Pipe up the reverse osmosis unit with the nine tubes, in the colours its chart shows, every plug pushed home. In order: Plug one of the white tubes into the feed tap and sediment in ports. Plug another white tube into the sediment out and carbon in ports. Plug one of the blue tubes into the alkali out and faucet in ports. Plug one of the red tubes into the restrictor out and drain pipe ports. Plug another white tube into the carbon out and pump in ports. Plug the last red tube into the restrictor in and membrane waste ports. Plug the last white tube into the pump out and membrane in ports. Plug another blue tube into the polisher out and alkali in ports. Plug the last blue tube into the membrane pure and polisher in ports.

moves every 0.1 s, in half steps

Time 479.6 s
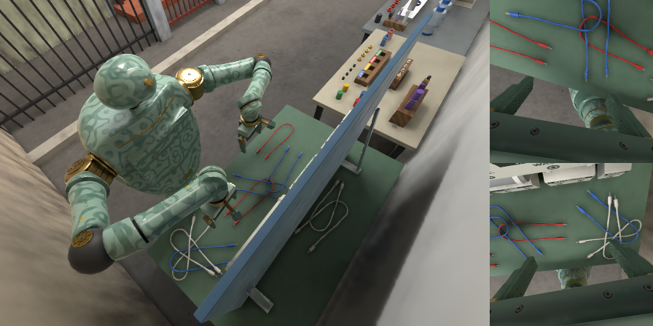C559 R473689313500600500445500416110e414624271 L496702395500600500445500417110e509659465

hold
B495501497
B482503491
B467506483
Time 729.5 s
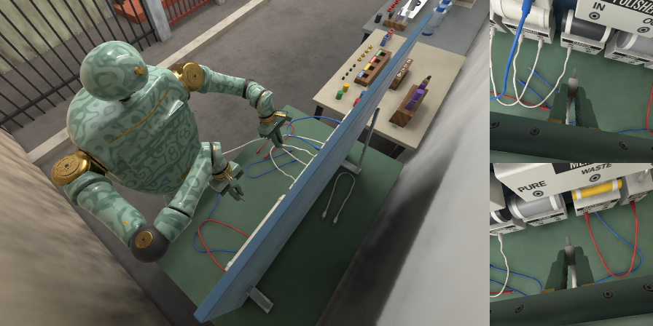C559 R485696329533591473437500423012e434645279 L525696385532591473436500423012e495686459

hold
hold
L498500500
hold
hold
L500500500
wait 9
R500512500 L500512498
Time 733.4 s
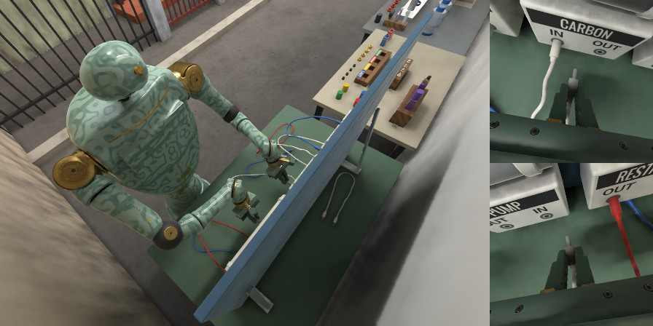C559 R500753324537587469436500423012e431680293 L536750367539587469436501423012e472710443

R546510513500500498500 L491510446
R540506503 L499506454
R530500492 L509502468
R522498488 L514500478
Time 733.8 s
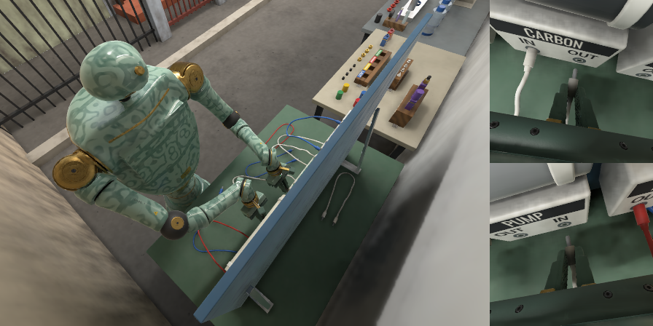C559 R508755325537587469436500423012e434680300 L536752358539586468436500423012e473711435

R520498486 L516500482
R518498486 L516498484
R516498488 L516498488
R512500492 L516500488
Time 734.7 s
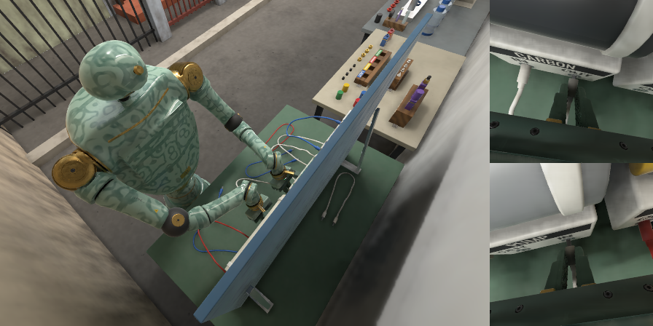C559 R512755322537588469436500423012e436679302 L540751354539586468436501423012e476710430

R508496494500498500500
R512494492502498502500
R516494490504500502500
R522496486502500502500
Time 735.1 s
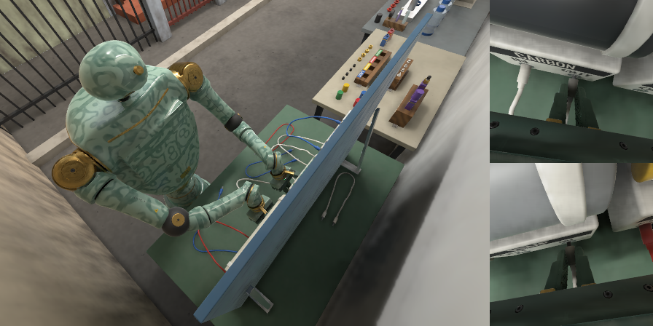C559 R513755321534590472436500423012e436679302 L540751354539586468436501423012e476710430

R520496488498498498500 L508500492496500496500
R520498488494498492500 L512500490492502494500
R518500486490498486500 L516500486492502492500
R518502484488498484500e500498494 L520500484492500492500
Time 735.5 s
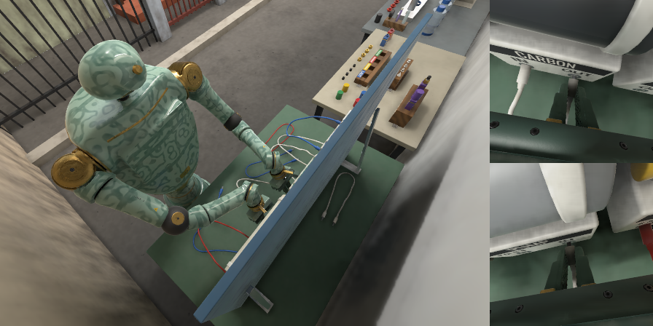C559 R513755321538587468436500423012e436679303 L540752354542584466436501423013e475710431

R516502486492500488500 L522502482496500496500
R514502488 L522502482500500500500
R514500488500500500500 L520502484502500504500
R516498490504498504500 L520502484502500506500
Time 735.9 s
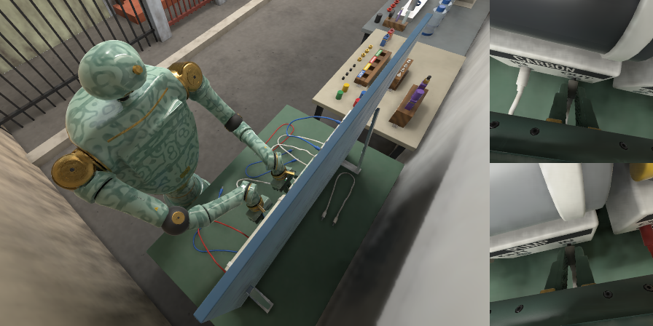C559 R513755321539586468436500423012e436679302 L541752353539587468436501423012e477709429

hold
L516502486
hold
hold
R512498490502500500500
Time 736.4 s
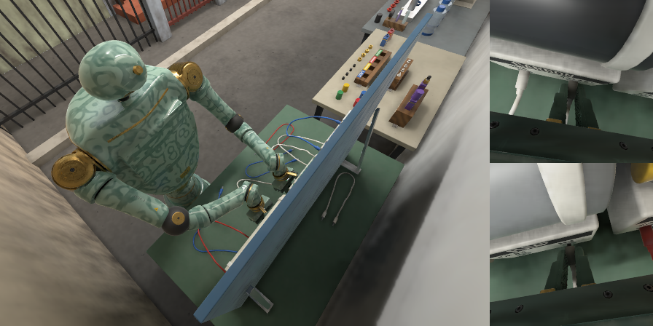C559 R513755321537587469436500423012e436679302 L541752353538587469436501423012e478709427

R510494492504500502500
R516494490502500504500
R520496488502498502500
R522496486500498498500
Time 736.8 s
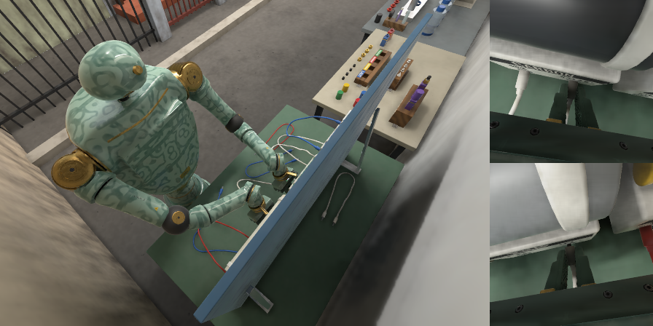C559 R513755321534590472436500423012e437678303 L541752353538587469436501423012e478709427

R522498484496498492500
R522500482490500488500
R520502482488500484500
R520502482
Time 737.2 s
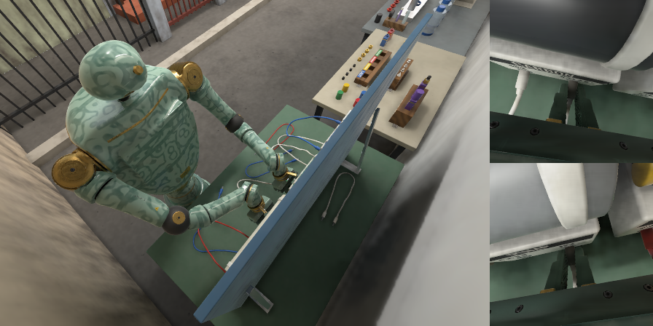C559 R514755320539586467436500423012e436679303 L541752353538587469436501423012e478709427

R514502488496498494500
R514500488500498500500
R514498490502500502500
R514498490502500502500
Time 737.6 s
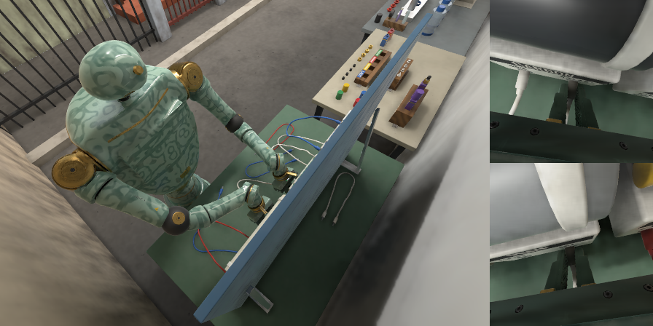C559 R514755320538587469436500423012e436679303 L541752353538587469436501423012e478709427

hold
hold
R506498496 L504500496
R498498502498500498517 L498498500496500496517
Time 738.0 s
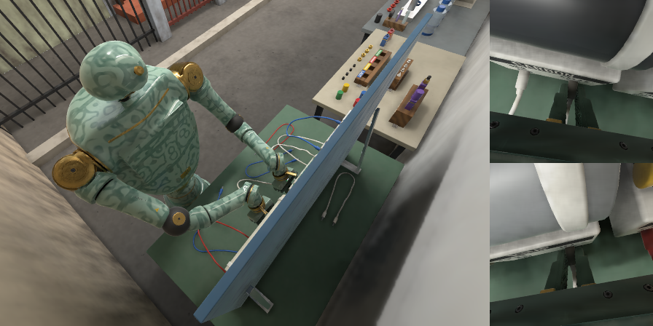C559 R514755320537587469436500423012e436679302 L541752353538587469436500423012e477709428

R496498502 L496498502496500496500
hold
hold
hold
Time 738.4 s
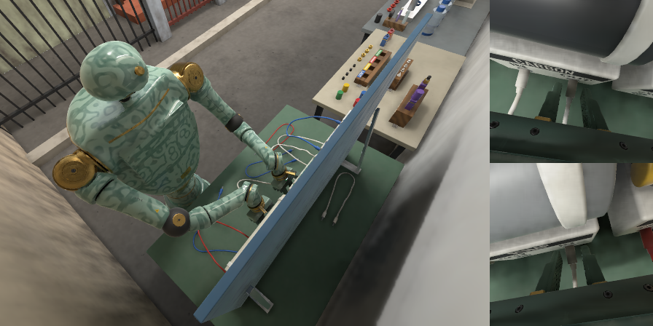C559 R514755320538587468436500423029e436679302 L541752353539586467436500423029e477710429

R496494502 L498492502
R492484506 L492484506
R482468510e498484476 L482468512
R472454512502500502500 L472452516502500502500
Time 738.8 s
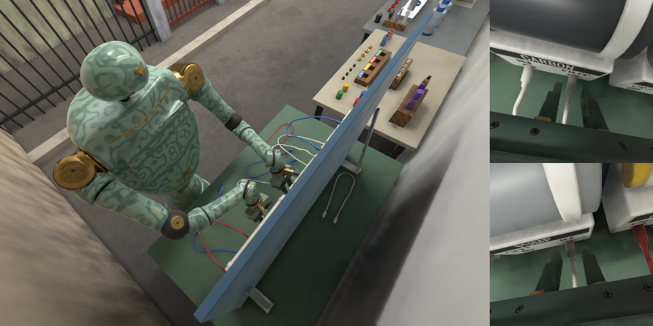C559 R511750322538587469437500423029e436678299 L538747355539586467436500423029e476710431

R456438511504498504500 L458436521504498506500
R440428505506498508500 L444426521508496510500
R424426495508498512500 L426422519512496514500
R416428487510496516500e471456426 L418422519514496518500
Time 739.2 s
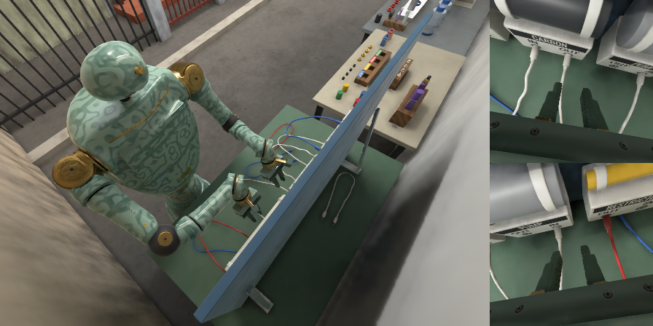C559 R498735322534591474438501422029e432672286 L525731359533591473438500422029e472712431

R422438485510496516500 L426432517512496518500e481508450
R432448485508498514500 L438444513512496516500e495500458
R438454487508498514500 L444448509512496514500e528486482
R438454487508498514500 L448444503510496512500e601446536
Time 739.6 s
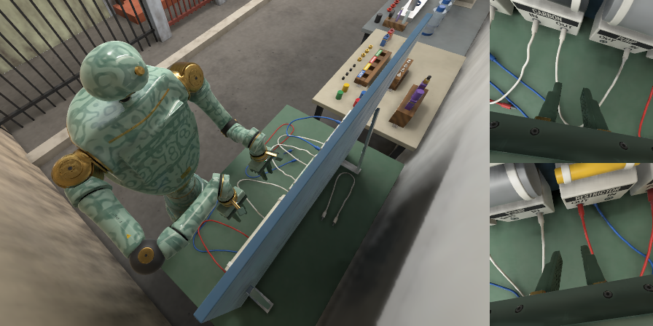C559 R484724319526595481440501420029e425664274 L512719362524595481440500420029e471712424

R438454485508498514500 L448444505508498514500e649402568
R438452485508498514500 L442448515510496518500e649376562
R426444483510496516500 L428438517512496520500e633356532
R412434481512496518500 L416428517514494524500e612346506
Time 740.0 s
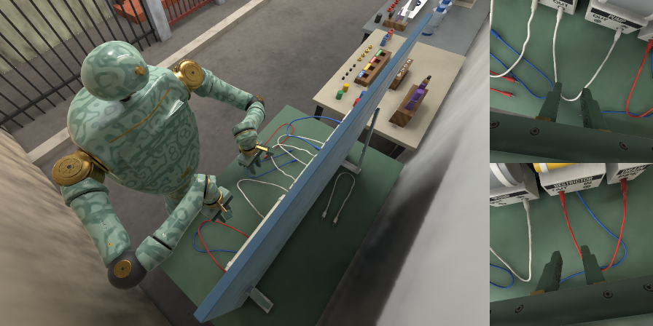C559 R469713316517598489442501419029e418655265 L498707365514598490442500419029e501688434

R406430479512496520500 L418428519514494524500e580358493
R406430479512496520500 L428436517512496522500e552382485
R416438483510496518500 L446452513508496516500e532414485
R428448485508496516500 L462466509506496512500e518444488
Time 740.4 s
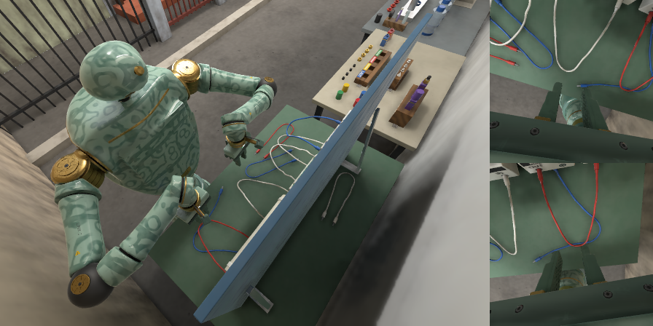C559 R451699312506600497445501417029e405644256 L485696368503600498445500416029e513663432

R448462489506498514500 L480482504504498508500e508472492
R468474493504498510500 L492492502e504484498
R484488496 Le502492502
hold
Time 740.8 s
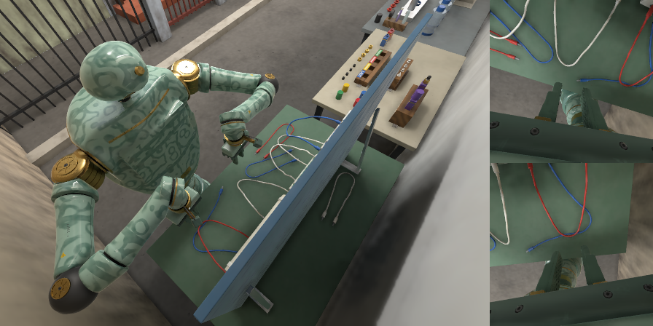C559 R445694310501600500446500416029e399639254 L483694369500600500445500416029e515659431

hold
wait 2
R500498502 B499502499
B498505497
B497509495
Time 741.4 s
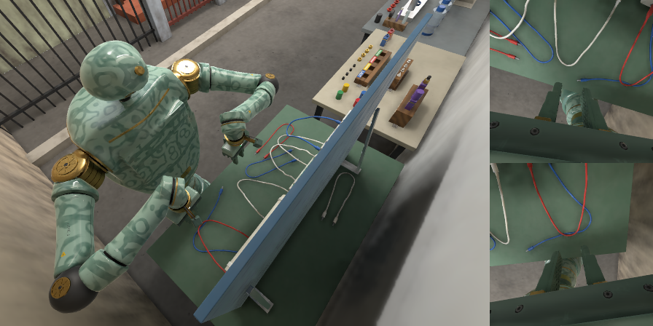C559 R445694311500600500445500416029e399639255 L483694369500600500445500416029e515659432

B495512494
B494514492
B493517490
B492520488
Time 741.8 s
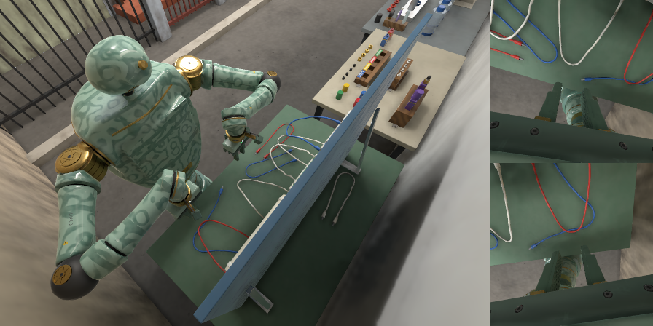C559 R444694316500600500443500418029e397639261 L484694374500600500443500418029e517659435

B490523487
B489526486
B489528484
B488531483
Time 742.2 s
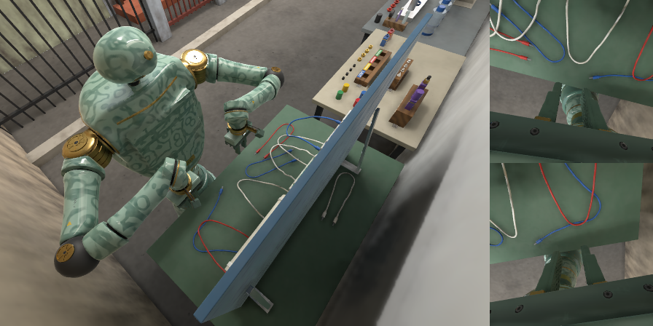C559 R444694326500600499440500420029e394639272 L486694382500600500440500420029e522659441

B487533482
B486535480
B485538479
B484540478
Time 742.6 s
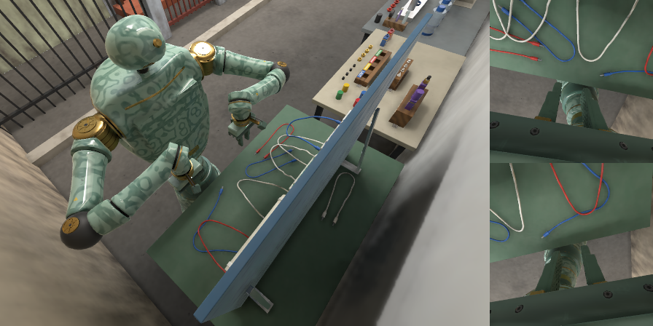C559 R443694339500600500435500424029e391639289 L489694392500600500435500424029e528659450

B483541476
B483543475
B483545475
B482546475
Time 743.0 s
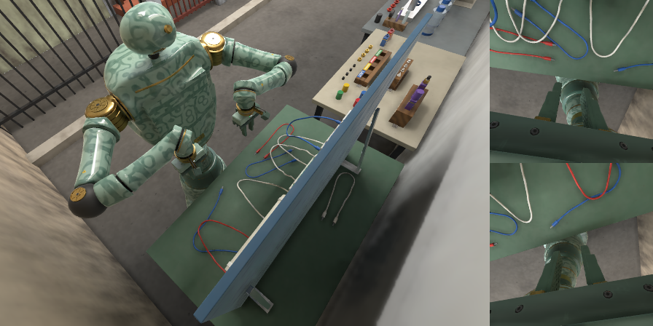C559 R444694355500600499430500429029e389639308 L494694405500600500430500429029e537659459

B481547474
B481549473
B481550472
B481550472
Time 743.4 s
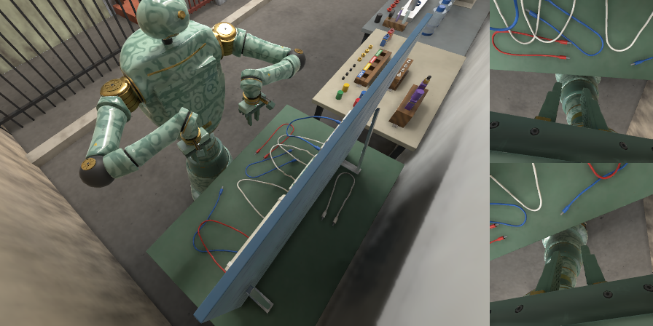C559 R447694373500600499424500435029e388639331 L500694419500600500424500435029e548659470

R500500500 B480550472
B480551471
B480551471
B480551472
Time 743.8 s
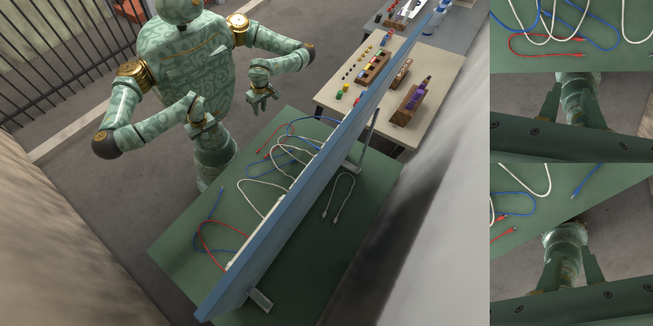C559 R451694391500600499419500441029e388639355 L508694432500600500419500441029e559659479

B480550472
B481550472
B481550472
B481549472
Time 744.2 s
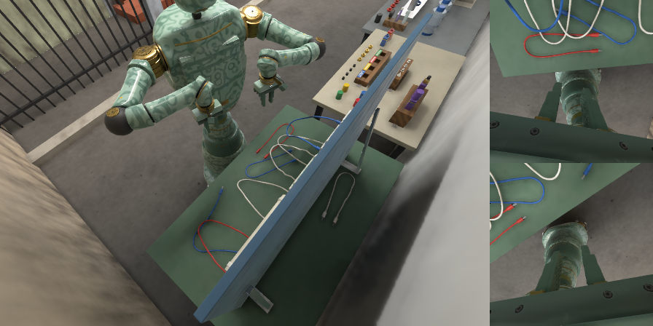C559 R456694409500600499414500448029e391639378 L516694445500600500414500448029e572659488

B481548473
B482546474
B482545475
B482544476
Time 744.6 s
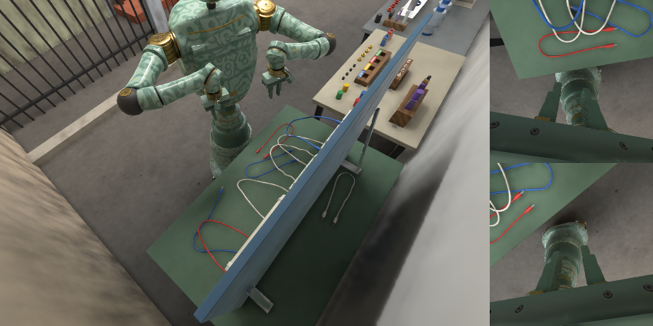C559 R463694425500600499411500455029e395639399 L526694457500600500411500455029e584659495

B483542476
B484540477
B485539479
B486536480
